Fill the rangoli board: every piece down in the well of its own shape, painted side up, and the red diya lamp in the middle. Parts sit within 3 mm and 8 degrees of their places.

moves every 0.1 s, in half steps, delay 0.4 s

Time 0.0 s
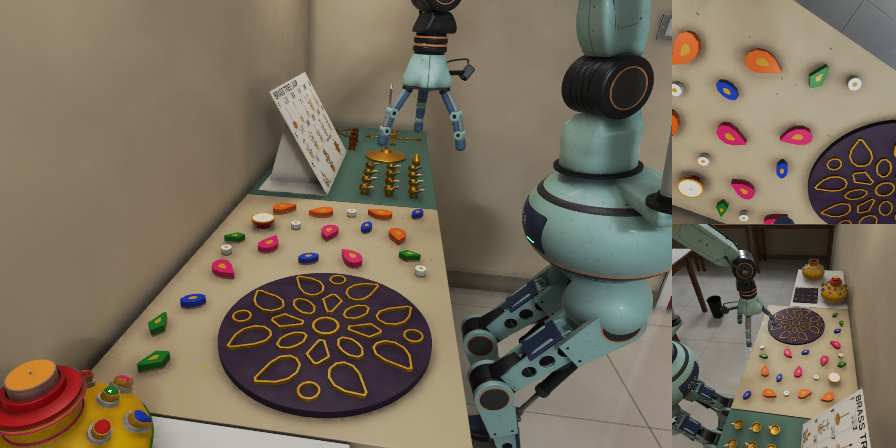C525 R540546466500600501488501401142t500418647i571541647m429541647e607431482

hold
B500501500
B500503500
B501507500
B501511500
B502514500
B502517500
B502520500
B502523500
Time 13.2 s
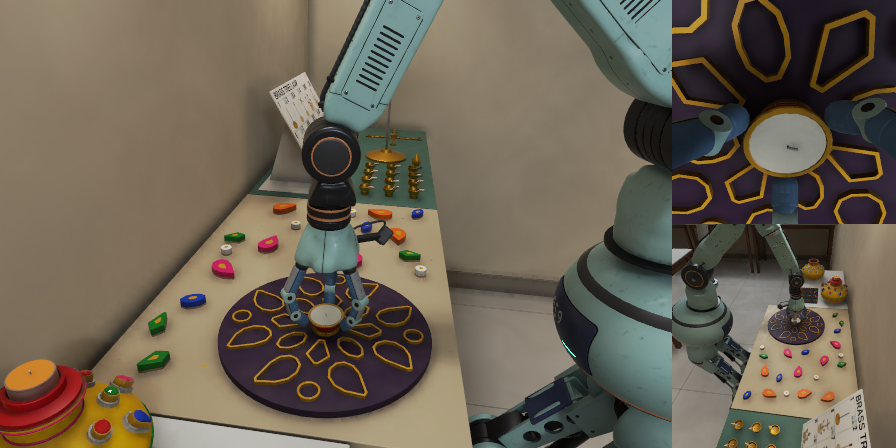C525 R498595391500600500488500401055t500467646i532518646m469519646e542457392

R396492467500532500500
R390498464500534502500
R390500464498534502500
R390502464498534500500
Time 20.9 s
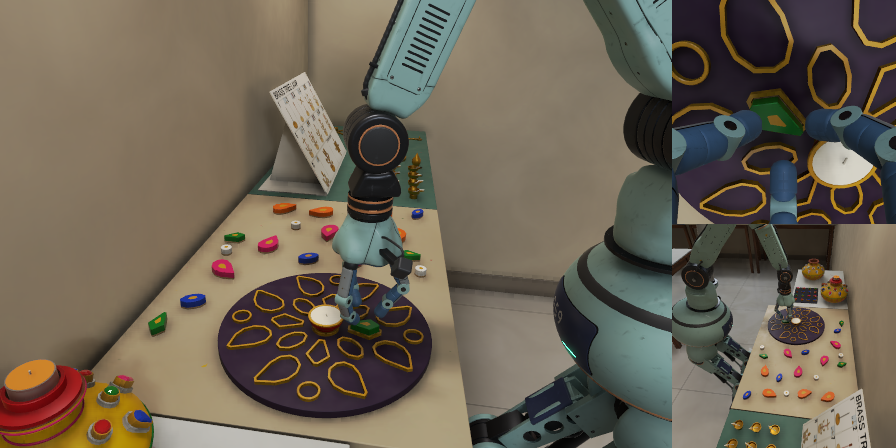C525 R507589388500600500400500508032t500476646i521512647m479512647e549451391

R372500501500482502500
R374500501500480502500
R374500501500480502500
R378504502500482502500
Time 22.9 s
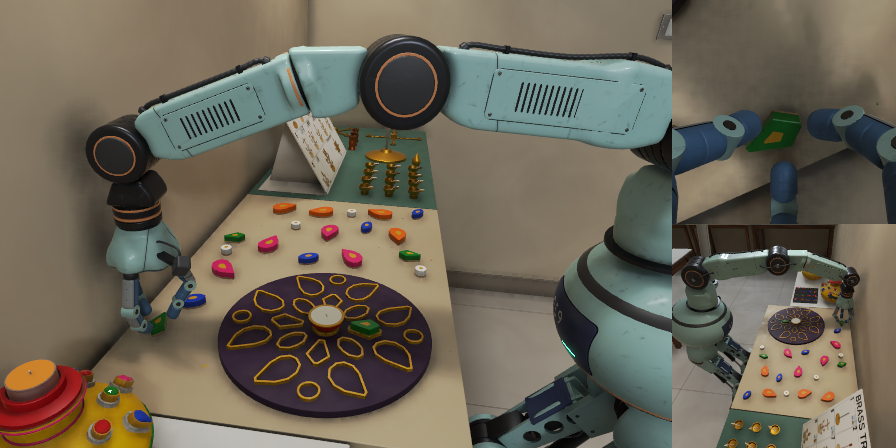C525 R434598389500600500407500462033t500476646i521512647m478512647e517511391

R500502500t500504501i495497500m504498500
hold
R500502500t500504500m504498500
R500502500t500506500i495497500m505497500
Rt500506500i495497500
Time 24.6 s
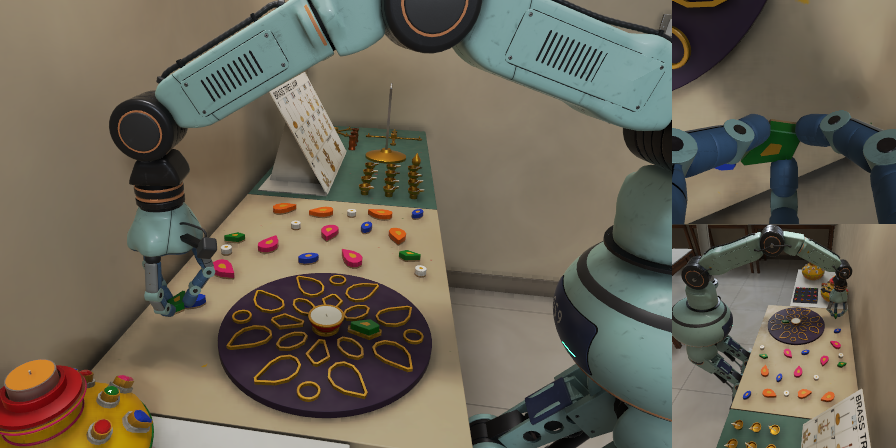C525 R449587385499600500407500462020t500482646i515508646m484509646e527480388

R614508472
R594518476
R571526481498502498500
R541526489
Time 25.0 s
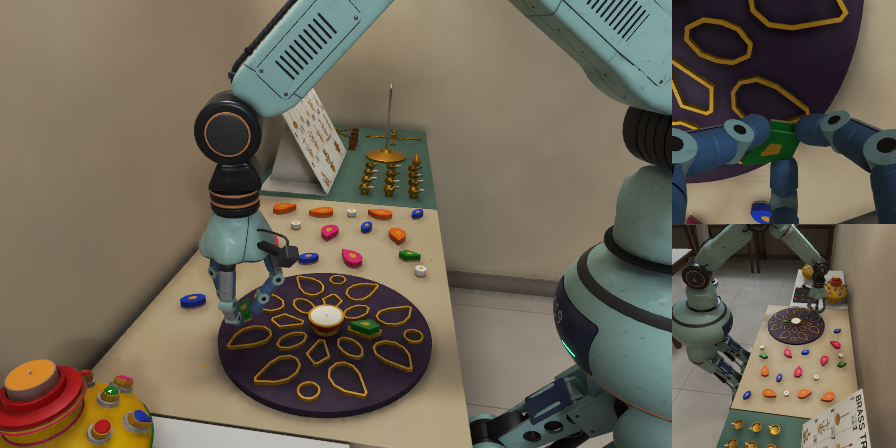C525 R475587379499600501407499463020t500482646i515508646m484509646e539461386

R520524495
R506514500500500498500
R500504500
hold
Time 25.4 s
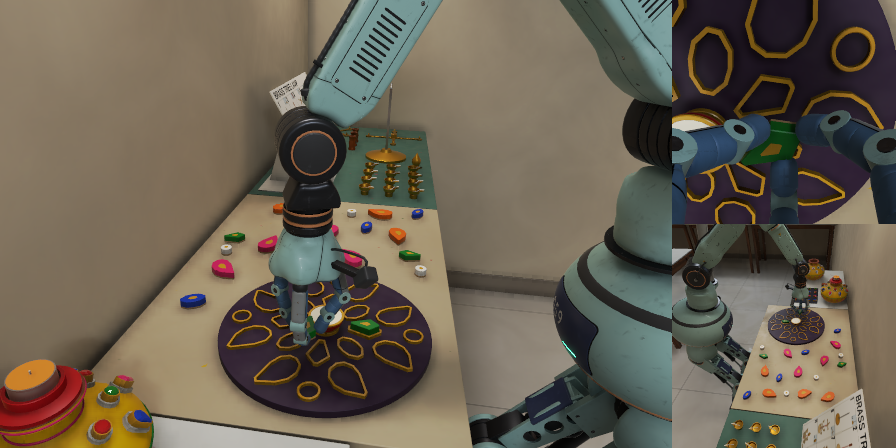C525 R494591374499600500407499464020t500482646i515508646m484509646e543457384

hold
R500506500500498500500
R498512500
R498514500500498500500
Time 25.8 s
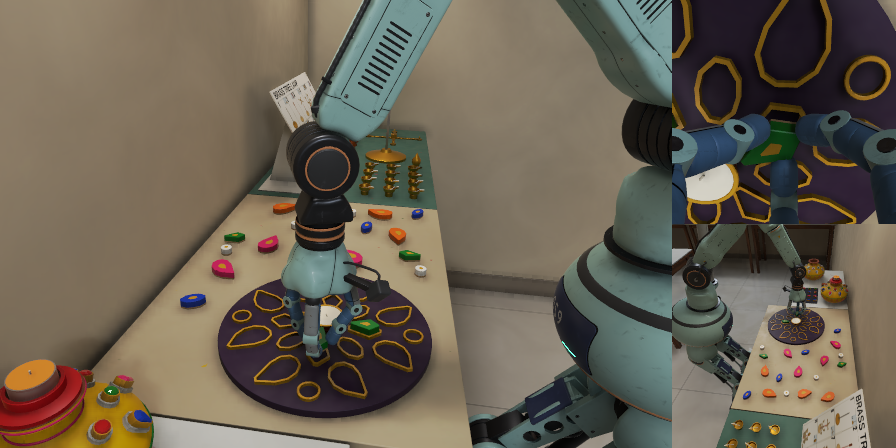C525 R495593373500600500407500464020t500482646i515508646m484509646e542458383

R500512500
R502510502
R500508502
R500506500i487494493m512492493
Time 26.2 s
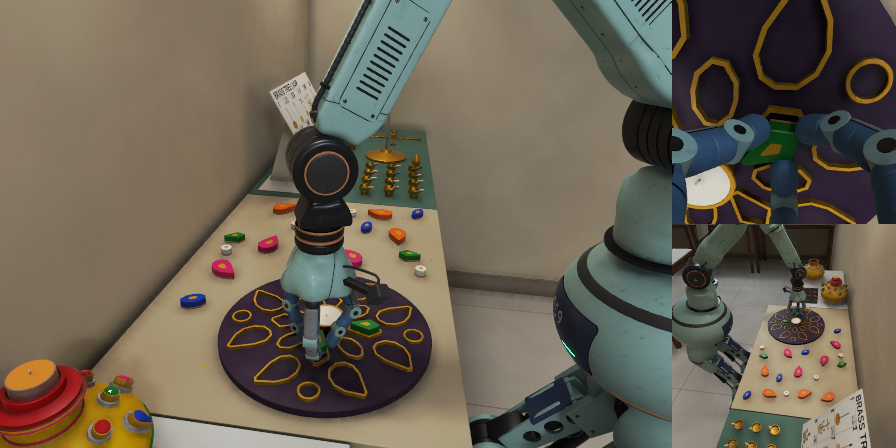C525 R495595373500600500407500463020t500482646i515508646m484509646e541459383

hold
hold
hold
R500498500t500505498i494497497m507496497
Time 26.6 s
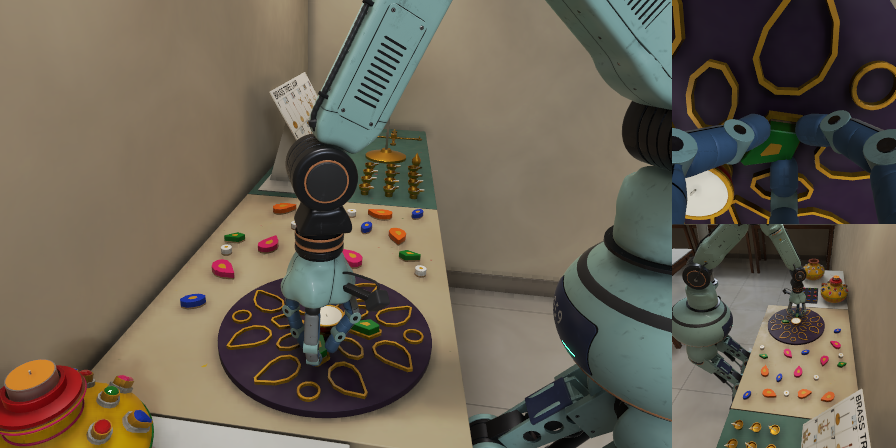C525 R495597374500600500407500462020t500482646i515508646m484509646e540460383

Rt500501500i500499500m501500500
R500496500t500498500i502501500m498501500
R500494500t500496500i503502500m497502500
R500488500t500496500i503502500m497502500
R502480502t500497500
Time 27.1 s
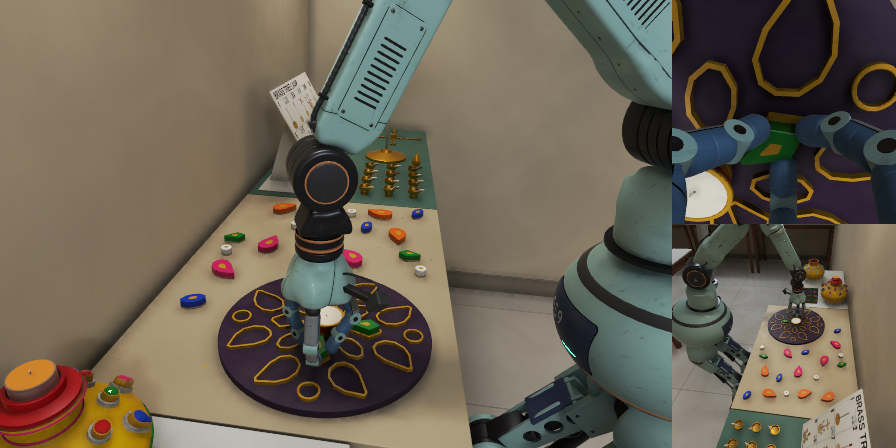C525 R495597374500600500407500462021t500481646i515509646m483509646e540460383

R509468515500496500500t500498500i503502500
R518460533500494500500
R532466562500492500500t500499500i502501500m499500500
R544478585500488500500
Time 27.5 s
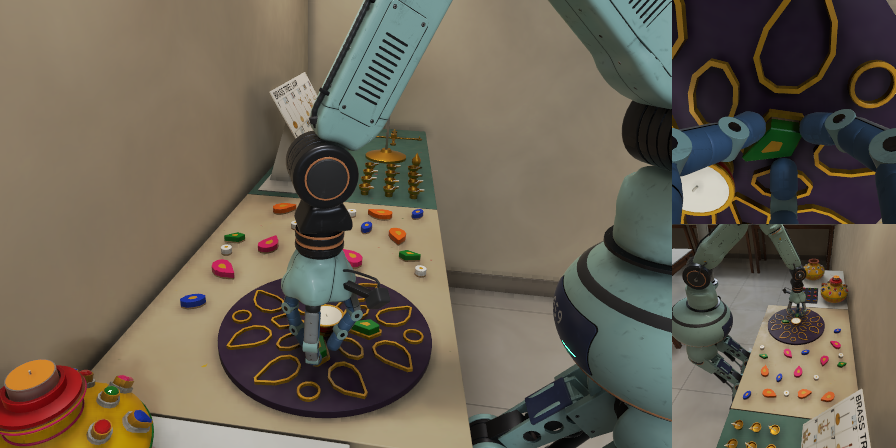C525 R495595374500600500407500462029t500477647i518511646m480511646e542458384

R551490598500486500500
R555496604502486498500
R557500604502488498500
R557500606502488500500
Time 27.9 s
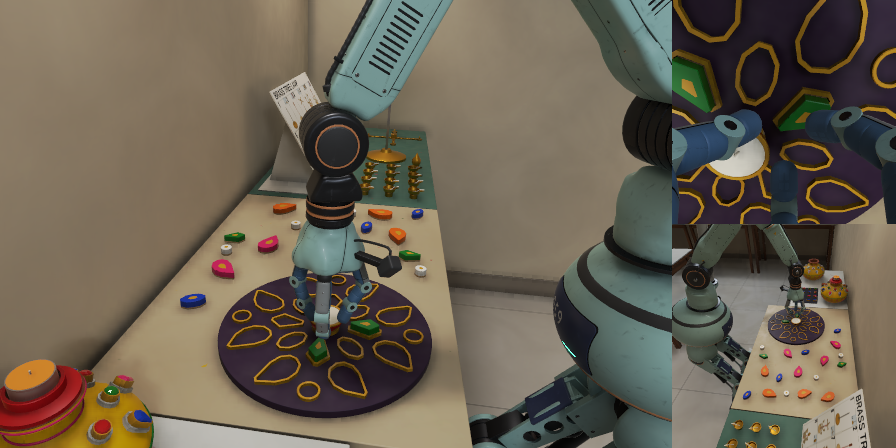C525 R499588381500600500409500458032t500476647i520512646m479512646e547453388

R557500606502486500500
R557500606502486500500
R557502606500488498500
R555502606502488498500
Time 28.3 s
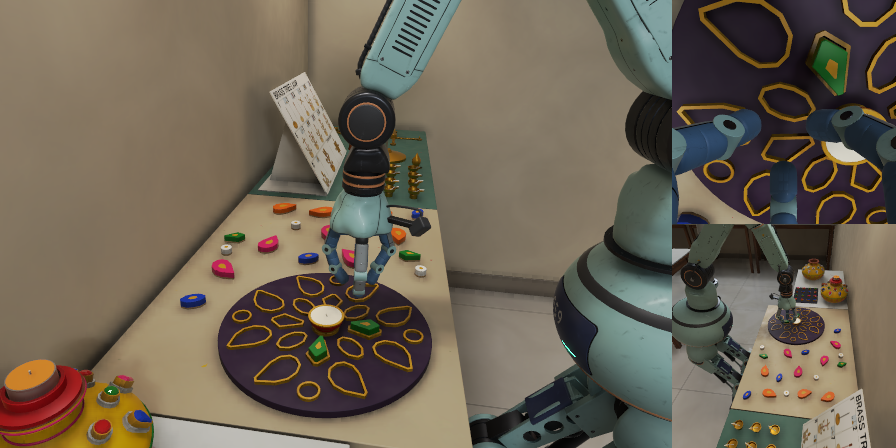C525 R513587406500600500414500448033t500475647i521512646m479512646e554447401

R553506602502486500500
R550514594502486500500
R539526573502488498500
R529534552502488498500
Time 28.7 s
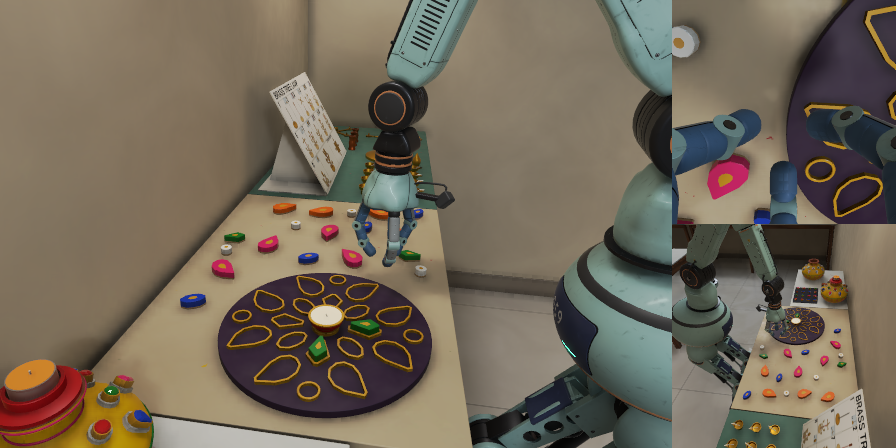C525 R524587427500600499419499441033t500475647i521512646m479512646e558446409

R514532529502488500500
R505524512502492500500
R502514502
hold
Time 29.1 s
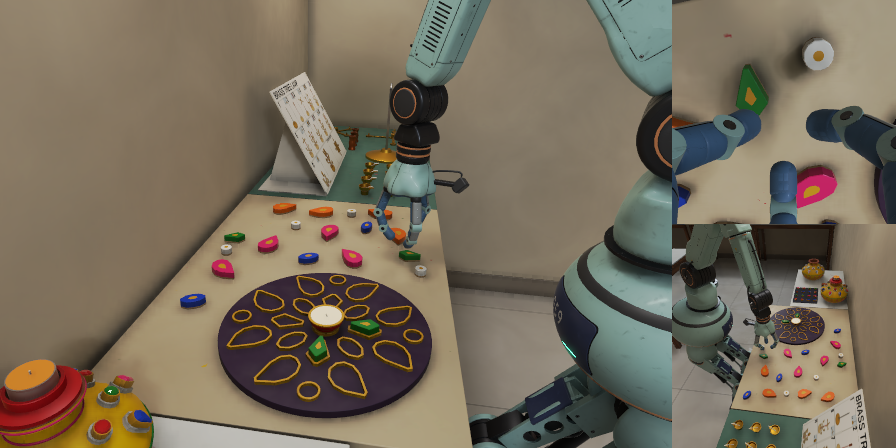C525 R535590446500600500425500433033t500475647i521512646m479512646e560448420

R500500500500500500500
hold
hold
R500510500500498500500
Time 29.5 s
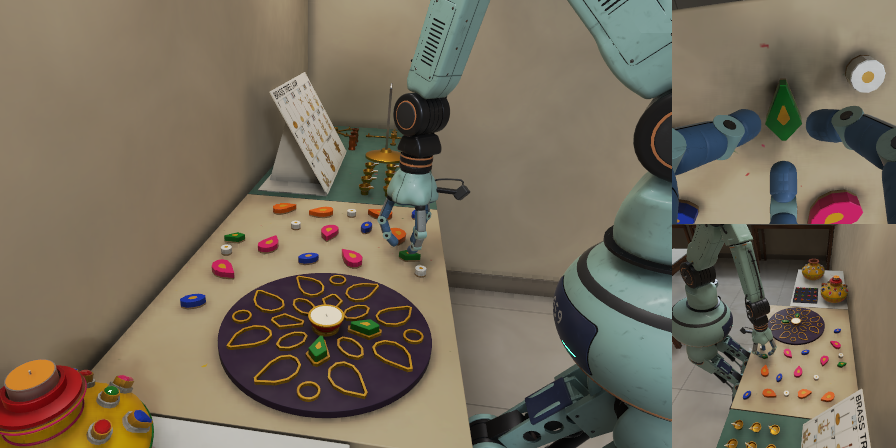C525 R537595450500600500430500429033t500475647i521512646m479512646e558452425

R502520500500496500500
R502522500
R500518500
hold
R500502500
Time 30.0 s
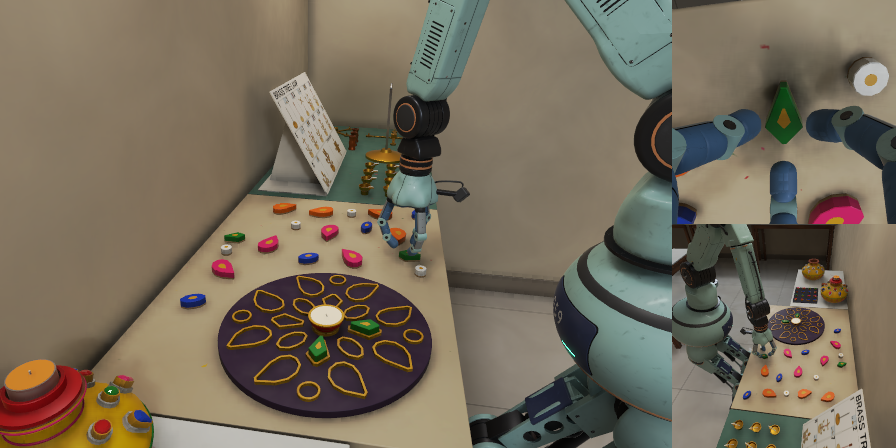C525 R537597450500600500431500428033t500475647i521512646m479512646e557453426

hold
hold
R500502498t500505500i496498500m504498500
hold
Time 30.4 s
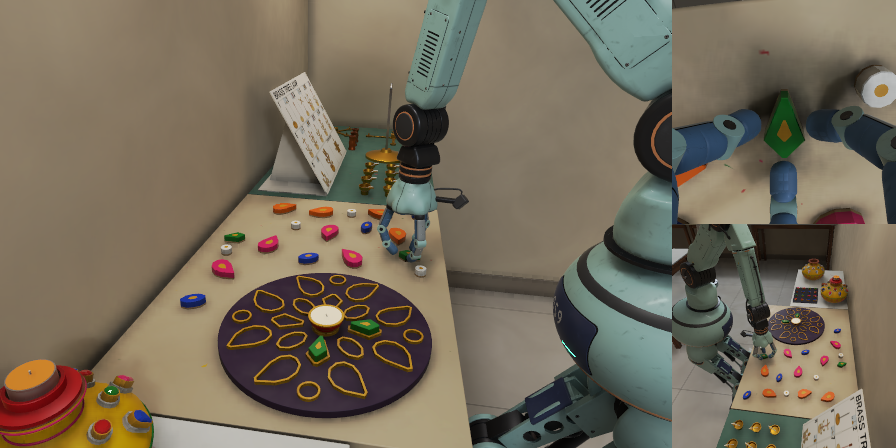C525 R537600450500600500431500428033t500475647i521512646m479512646e555455427

R500502500t500505500i496498500m504498500
Rt500505500i496498500m504498500
Rt500505500i496498500m504498500
R500498500t500502499i498498499m503499499
R500490500t500505497i492495496m508495496
R498478498t500509495i487492493m513492493
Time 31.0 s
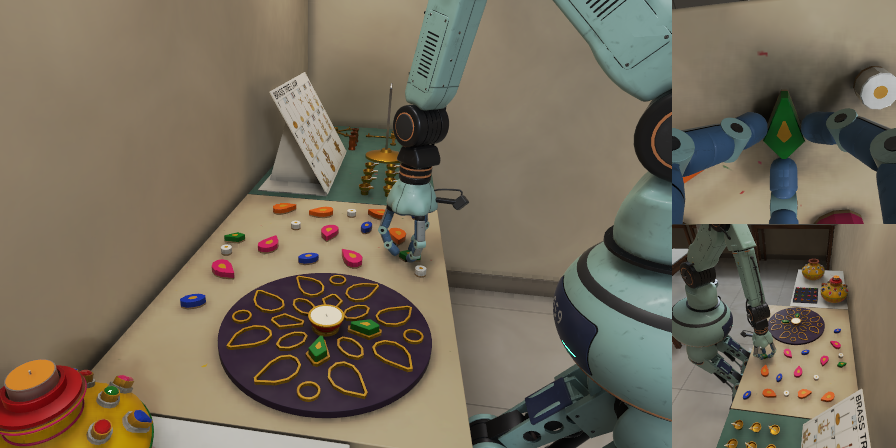C525 R537600450500600500431500428024t500481647i517510647m482510647e555455427

R489458489t500511495i486492493m513492493
R476446474500498500500t500510495
R453454451
R431468429498496500500
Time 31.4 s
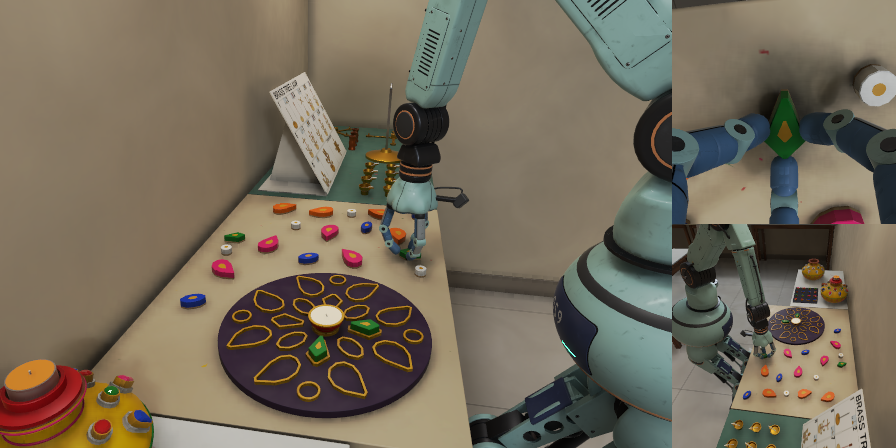C525 R537597450500600500431500428021t500482646i516509646m484509646e556453426

R418482414
R412494410500498500500
R410500410500496500500
R412500410
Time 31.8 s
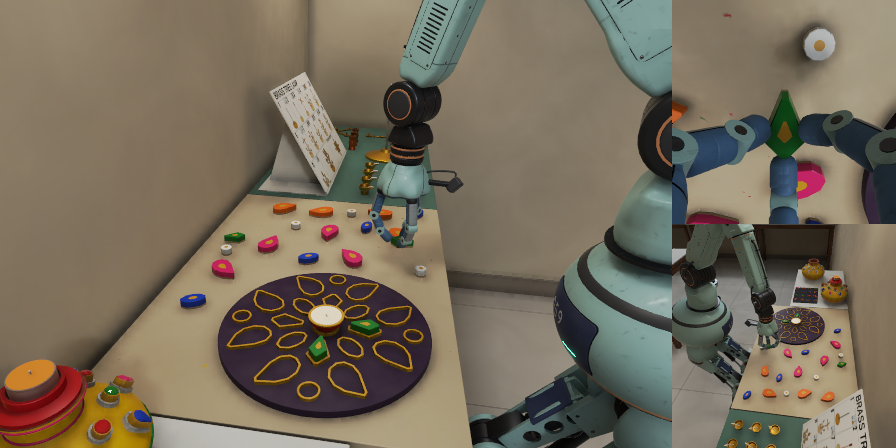C525 R529588442500600500432500427021t500482646i516509646m484509646e559448419

R412500410498498500500
R412502410498496502500
R414504412498496502500
R419508416
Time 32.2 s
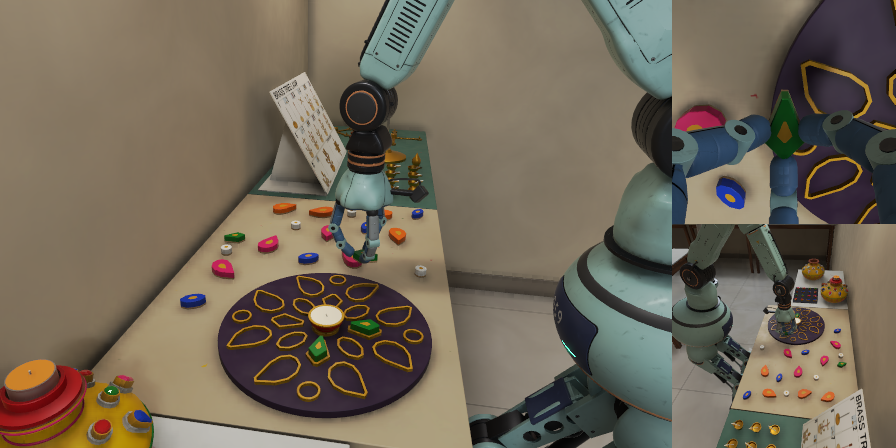C525 R507587420501600501434501425021t500482646i516509646m484509646e551450406

R433518429498496502500
R451526449
R470526470
R487522487500498500500
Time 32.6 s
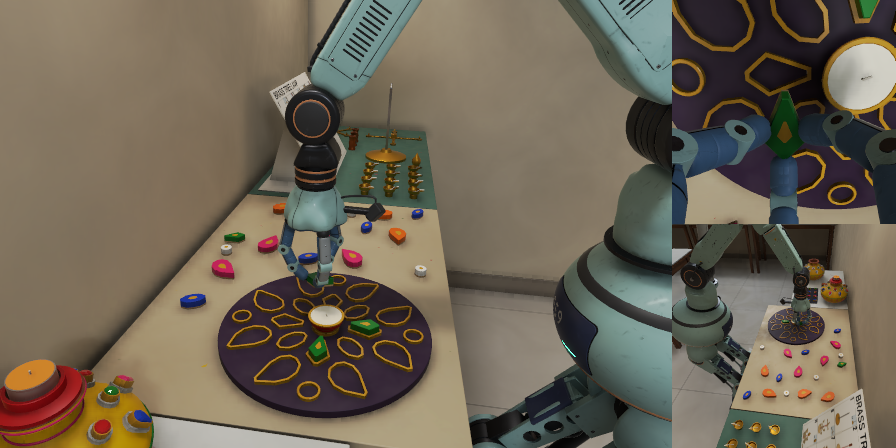C525 R488588400501600500436501424021t500482646i516509646m484509646e542457397

R496512498
R500506500
hold
hold
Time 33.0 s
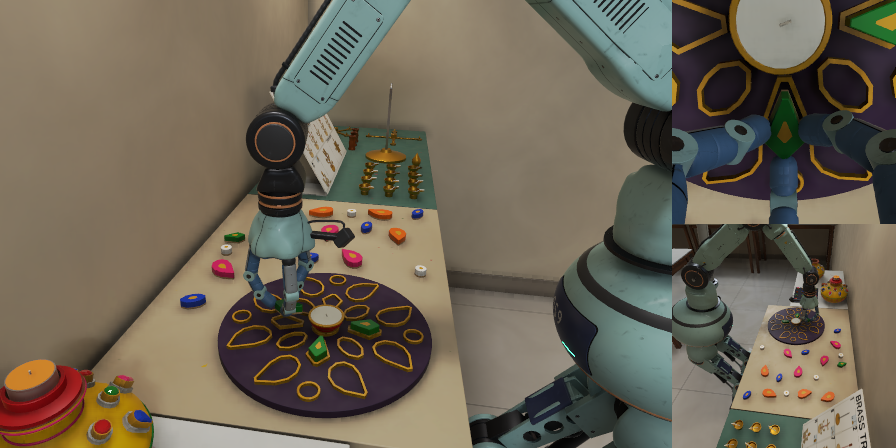C525 R481593393501600500437501422021t500482646i516509646m484509646e537464393

R500504502500496502500
R500508502500494502500
R500512502
R498512500
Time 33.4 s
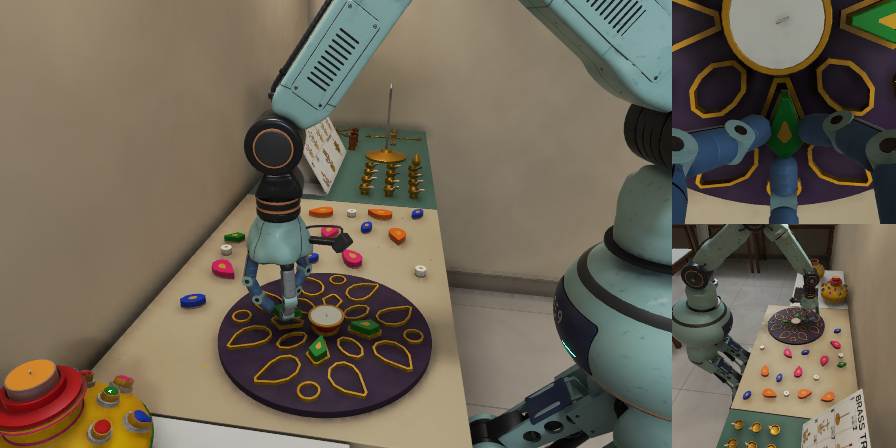C525 R481594393500600500437500422021t500482646i516509646m484509646e536464393

R498510500
R500510500
hold
hold
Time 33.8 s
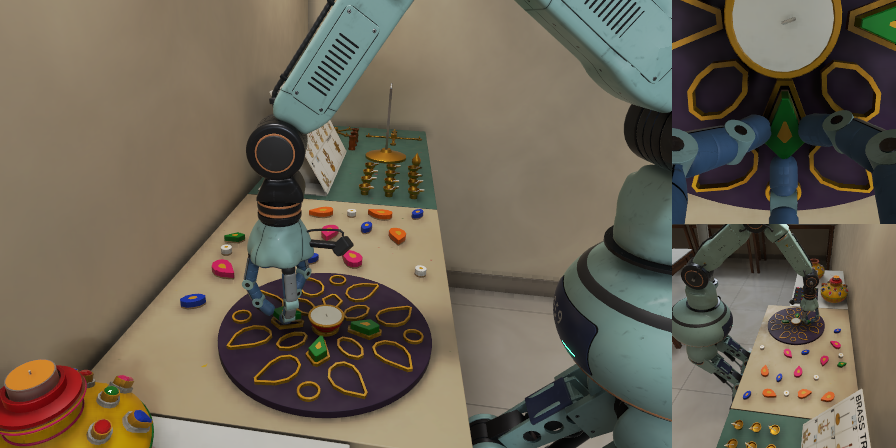C525 R481596393500600500440500420021t500482646i516509646m484509646e535466393

hold
Rt500507497i490494494m509495495
R500498500t500502499i497498498m503498498
R500496500t500499500i501501500m499500500
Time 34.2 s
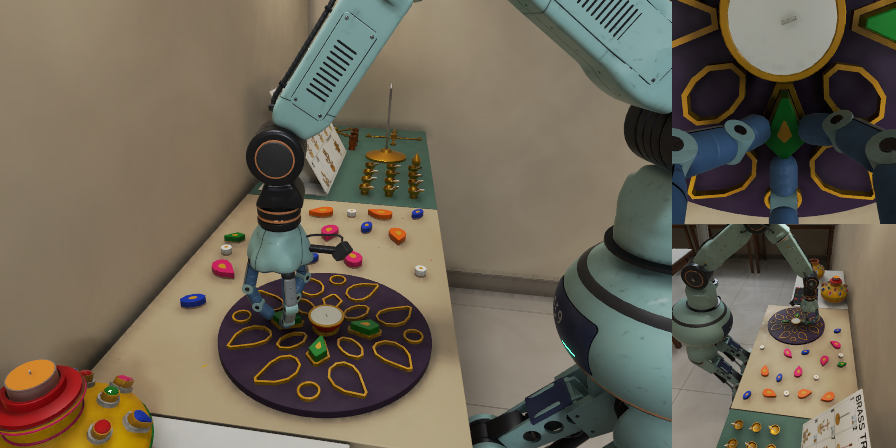C525 R481597393500600500440500420020t500482646i516509646m484509646e535466393

R500494500t500497500i503502500m497502500
R500488500t500496500i504502500m496502500
R500478504
R493466520500504500500t500497500
R483458541500512500500m499501500
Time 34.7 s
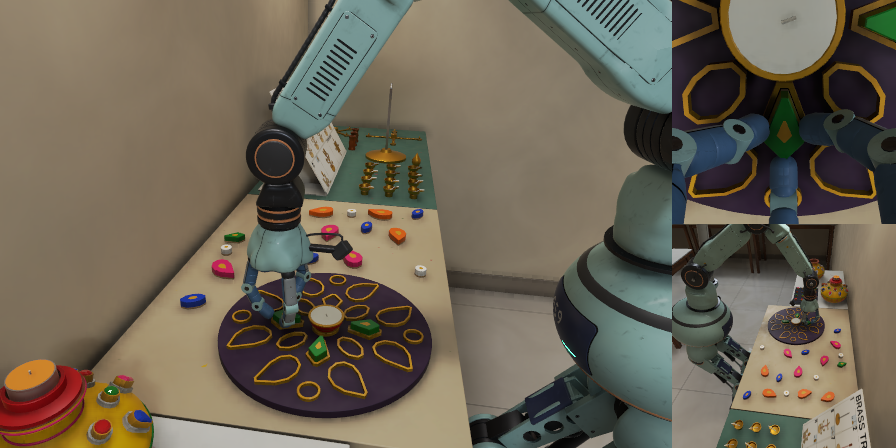C525 R481597393500600500440500420023t500481646i517510646m483509646e535466393

R471468568500520498500i501501500m499501500
R459480595500524500500t500499500
R453492609500526500500
R452498613500526500500
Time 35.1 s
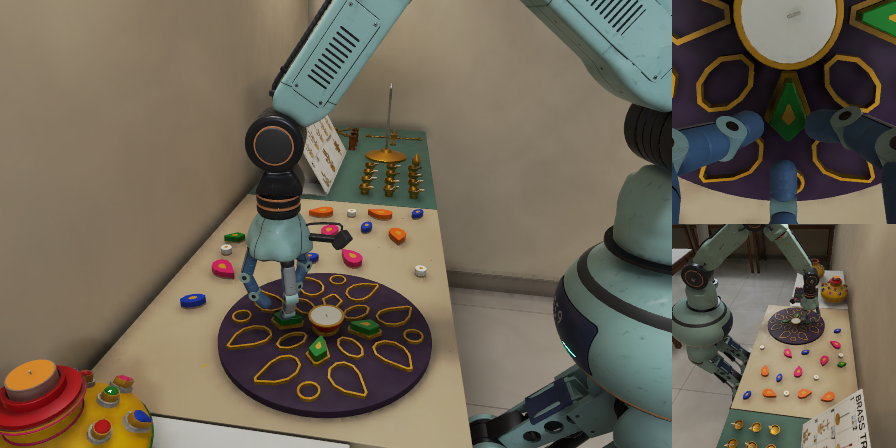C525 R479591396499600500438500422031t500477646i521512646m480511646e538463395

R452500615500526500500
R452500613500526500500
R452502613502526500500
R452502615502526502500
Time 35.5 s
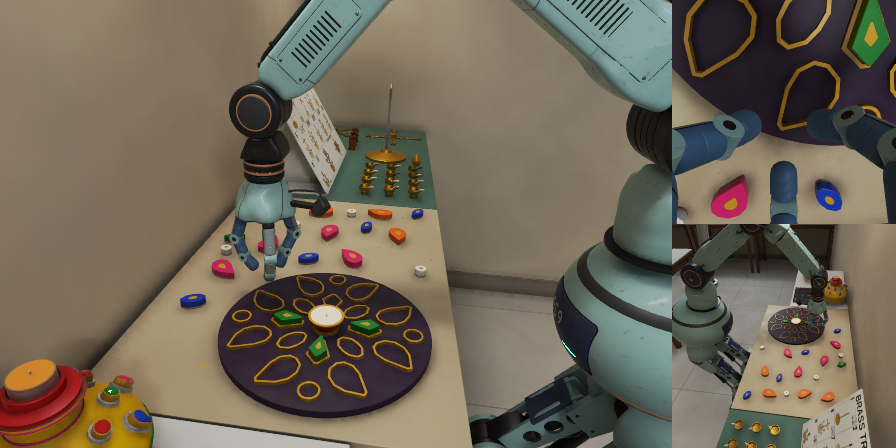C525 R472587414500600500426500433033t500476646i521512646m479512646e536466403

R454506611500526502500
R457512601500526502500
R464524582502526502500
R474534558502526500500
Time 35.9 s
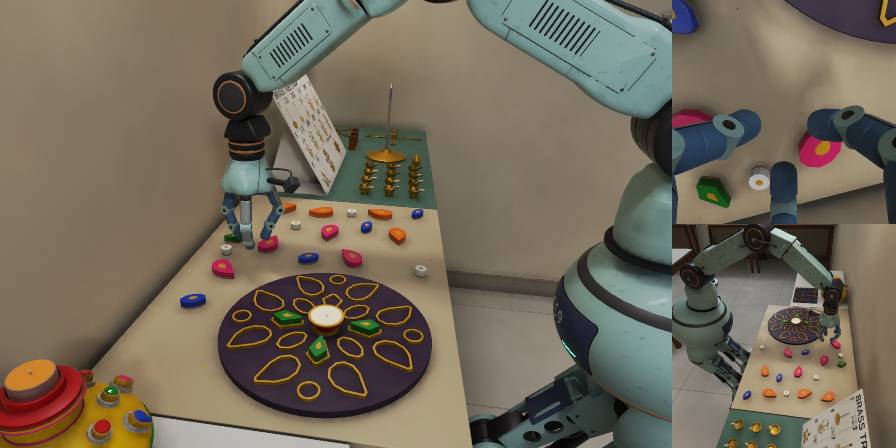C525 R461587439501600500414501449033t500475646i521512646m479512646e531479415

R484532533502522500500
R493524514502516502500
R498512504
hold
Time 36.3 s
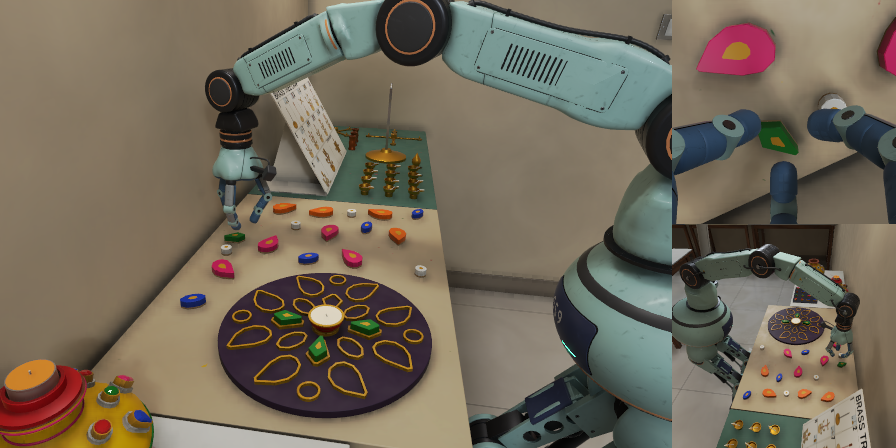C525 R452590461500600499405500467033t500475646i521512646m479512646e527499427

hold
R498498498500500500500
hold
hold
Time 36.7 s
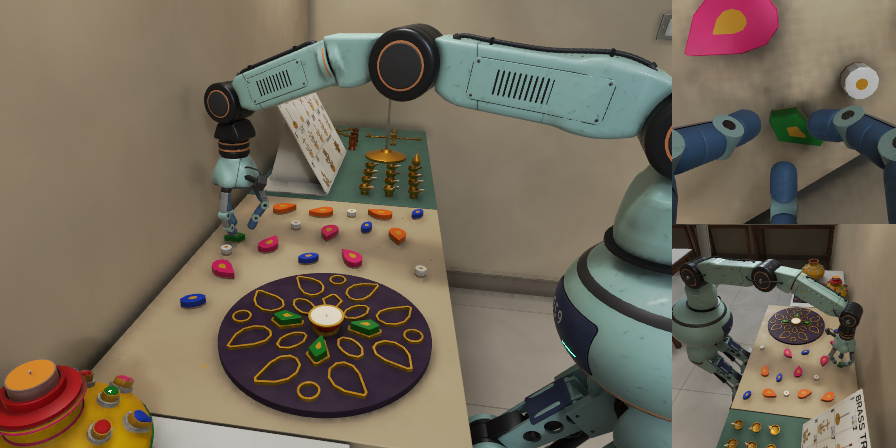C525 R451595466500600500402500479033t500475646i521512646m479512646e526509429

R500512500500498500500
R498522500500496500500
R498522498
R500516498
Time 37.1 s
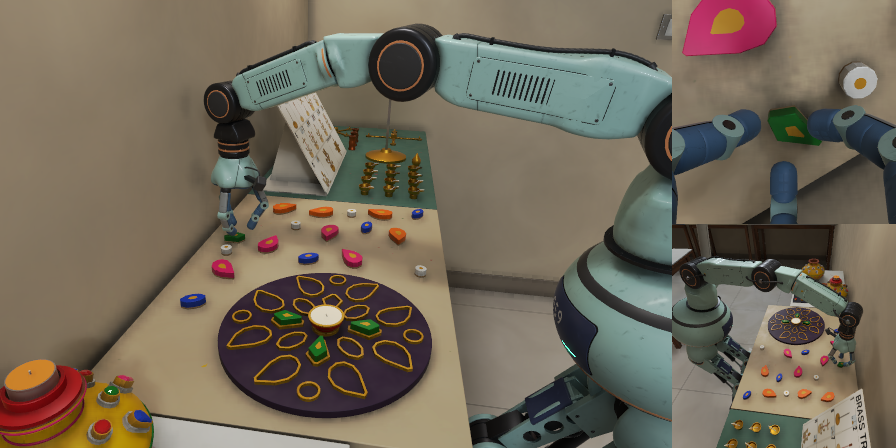C525 R450595466500600500402500479033t500475646i521512646m479512646e526509429

R500510500
hold
hold
hold
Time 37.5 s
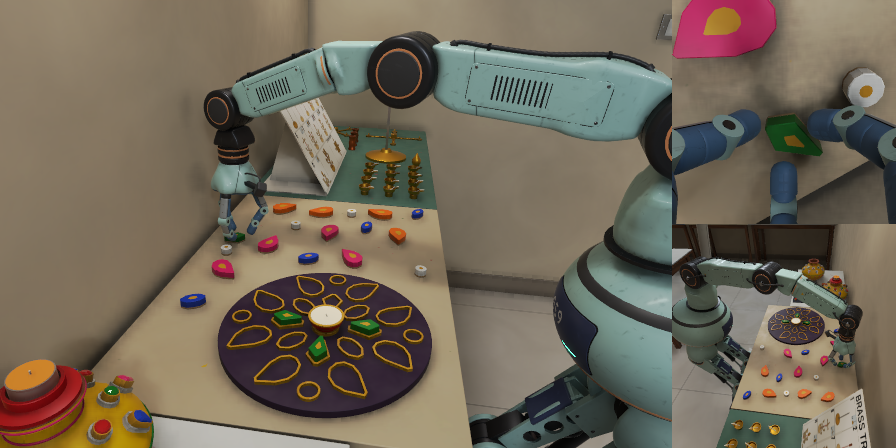C525 R450599465500600500403500478033t500475646i521512646m479512646e525512429

Rt500504500i496498500m503498500
R500502500
Rt500504500i496498500m503498500
R500502500t500504500i496498500m504498500
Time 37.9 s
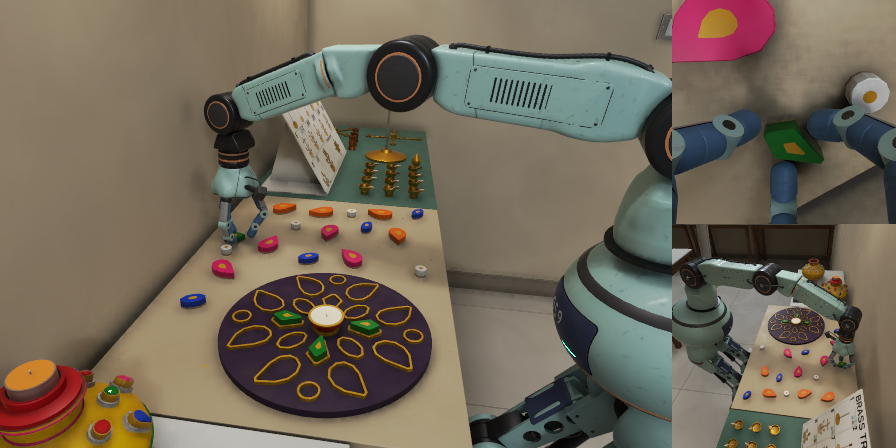C525 R450600465500600500403500478033t500475646i521512646m479512646e525513429

R500500500t500504500i496498500
R500498500t500504500i496498500m504498500
R500488500t500502499i497498498m503499498
R502476498500498500500t500505497i492495495m508495495
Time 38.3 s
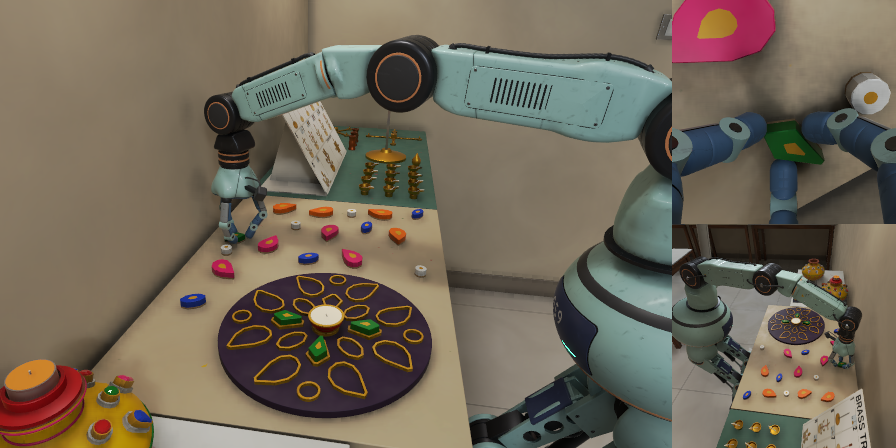C525 R450600465500600500403500478026t500479646i518511646m482510646e525513429

R509460491500490500500t500509495i487492492m513492493
R519448479500482500500t500510495
R539450453500470500500i488493494
R561462428500460500500t500509496m512494494
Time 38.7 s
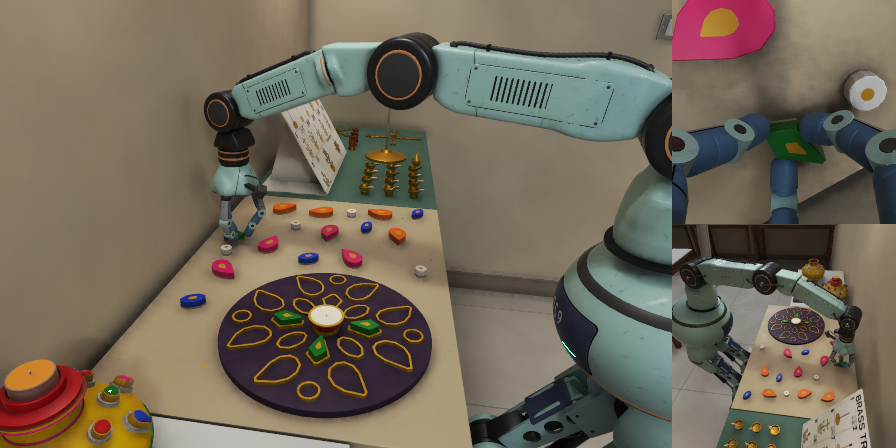C525 R450598465500600500403500477022t500481646i516510646m483510646e526510429

R576478413500456500500
R582494407500456498500
R585500406500456498500
R583502405498454498500
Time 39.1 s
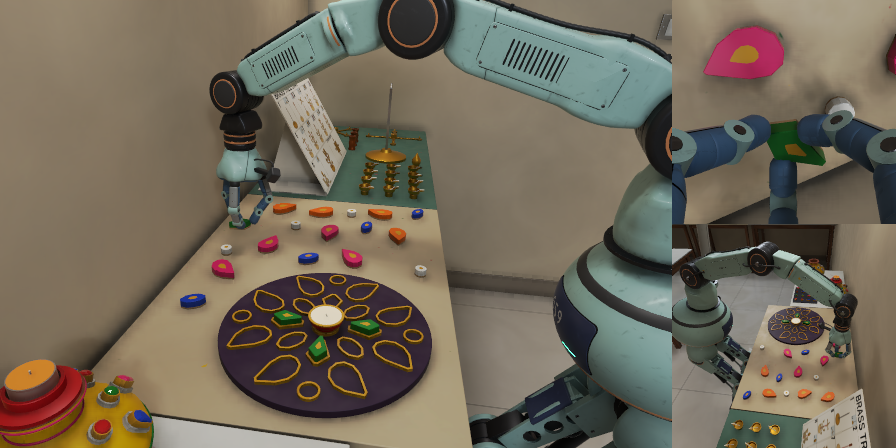C525 R458588456499600500410499457021t500482646i516509646m484509646e530486423

R583502405498454498500
R583502405500456498500
R580504407500456498500
R576510415500456496500
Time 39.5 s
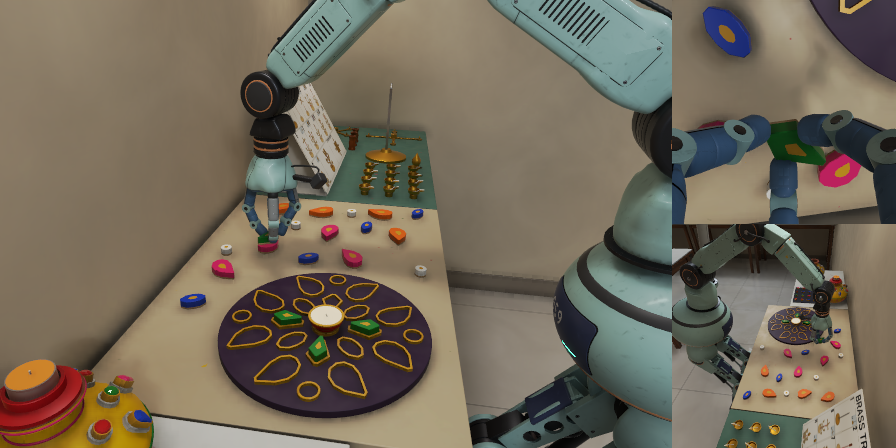C525 R474587438499600501427499432021t500482646i516509646m484509646e536470415

R563518430498456498500
R546526449498458498500
R526528470500466498500
R511522487500476500500
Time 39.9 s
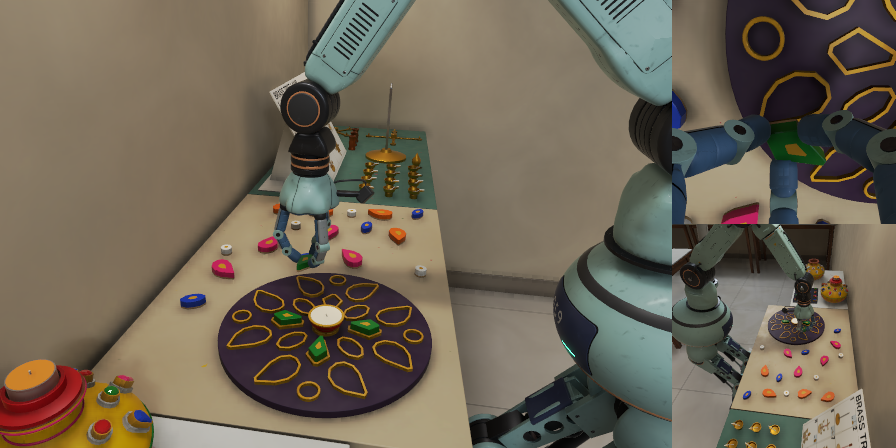C525 R494588415499600501458500409021t500482646i516509646m484509646e545456403

R502512496498486500500
hold
R500500502
hold
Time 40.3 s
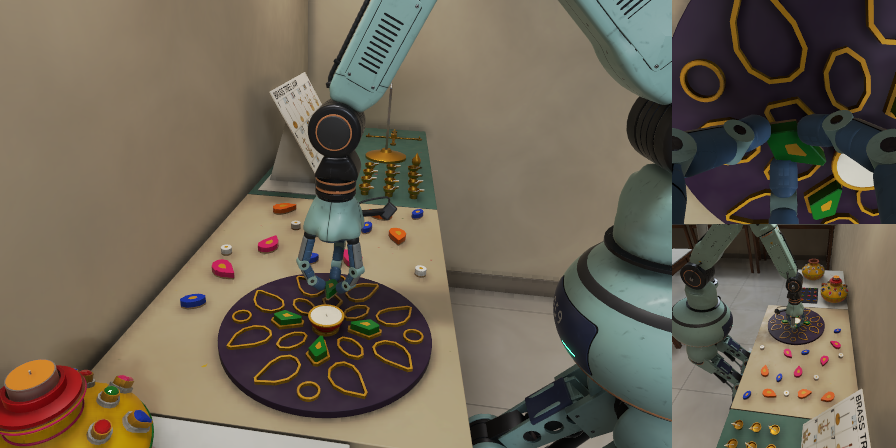C525 R500592407500600500481500402021t500482646i516509646m484509646e545455400

hold
R500506500500498500500
R498510502
R498512502502498500500
R500514500
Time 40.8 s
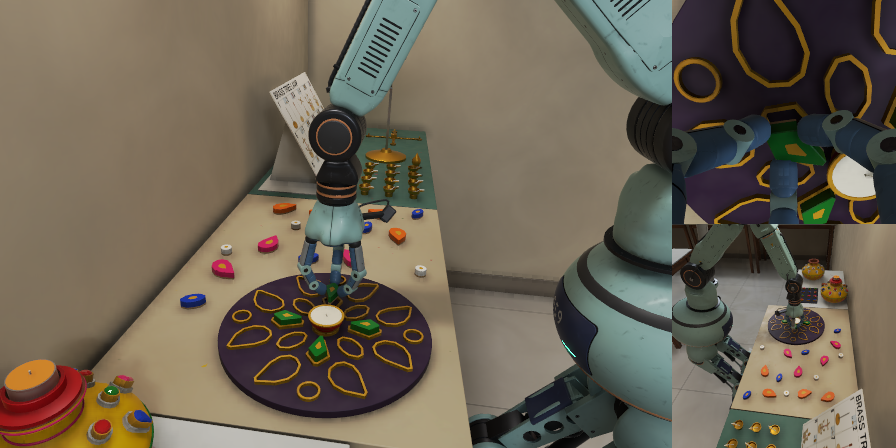C525 R500593407500600500485500401021t500482646i516509646m484509646e544456401

R500512500500500500500
R500508500
R500504500
hold
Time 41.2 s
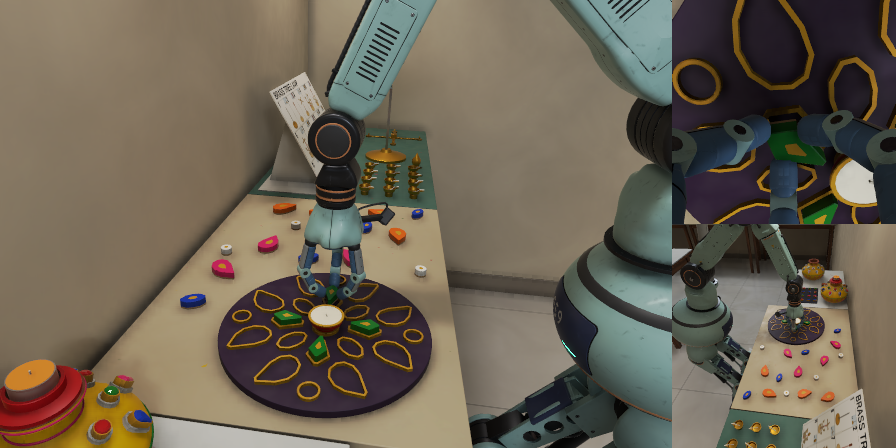C525 R500596408500600500487500401021t500482646i516509646m484509646e543458401

hold
Rt500507497i490496496m509495496
R500498500t500502499i497498499m503498499
R500496500t500499500i501500500m499501500
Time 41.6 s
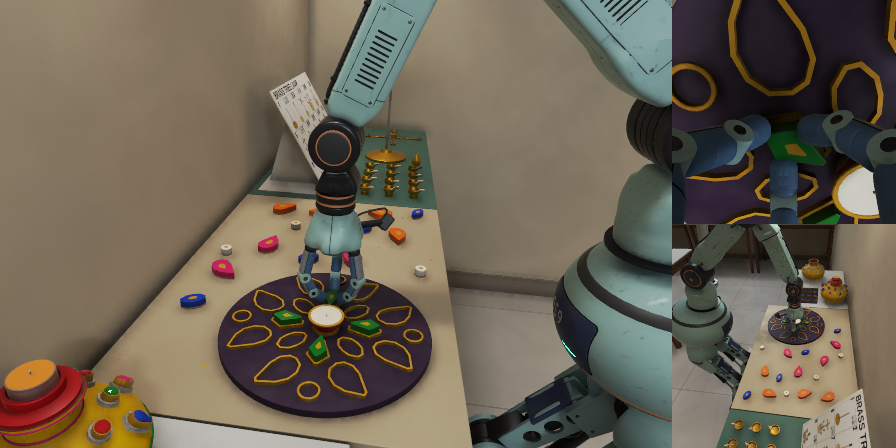C525 R500597407500600500486500401021t500482646i516509646m484509646e542458401

R500494500t500497500i503501500m497502500
R500486500t500496500i503502500
R500476504t500497500m498501500
R493464522500508500500i502501500
R485460545500516500500t500498500i502501500m498501500
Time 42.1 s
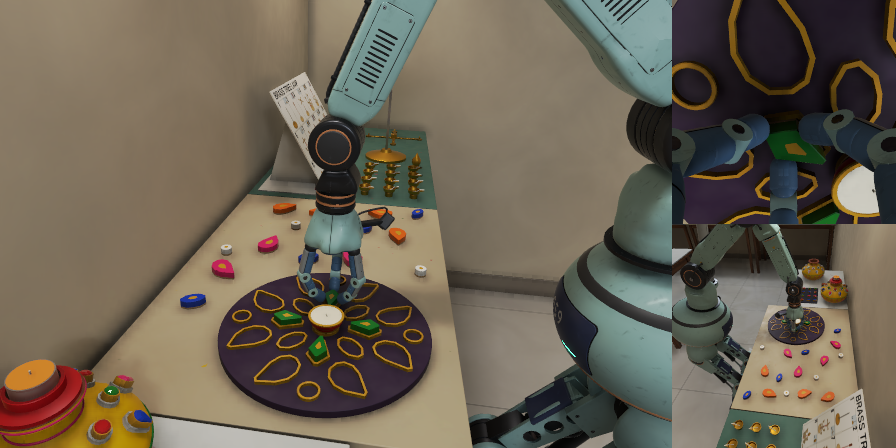C525 R500597407500600500486500401023t500481646i517510646m482510646e542458401

R475468576500526500500
R469482602500534500500
R464496614500536500500t500499501m499501501
R464508610500536500500
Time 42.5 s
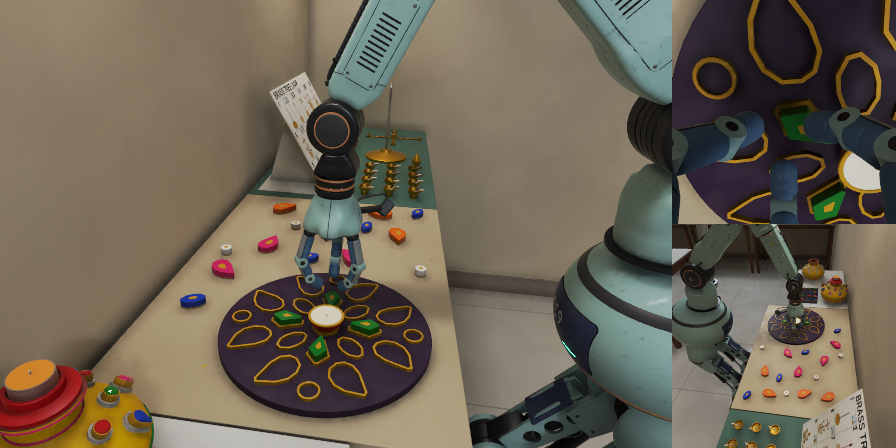C525 R498589412500600500481500402030t500477646i520511646m480511646e546454403

R472524590500538500500i501501500
R479534569502538500500
R487532537502530500500
R495526514500520500500
